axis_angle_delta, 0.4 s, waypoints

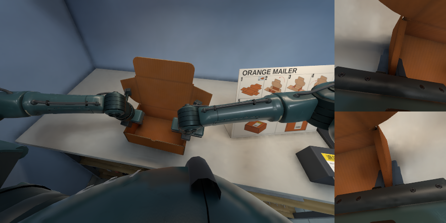R 415 -3 50, 40 -3 -92, -5 -100 1, 9. L 426 227 51, 42 -2 -91, -5 -100 0, 9. Base. Camera 107 18 508, 66 14 -74, 21 -98 0

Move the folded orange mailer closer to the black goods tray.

right position: 0.0 0.0 0.0; rotation: -0.82 -0.34 -0.45 0.4; gripper: 0.7
left position: -0.1 -0.2 0.0; rotation: 0.02 0.75 -0.66 0.5; gripper: 0.7
base: -0.9 -3.3 0.4
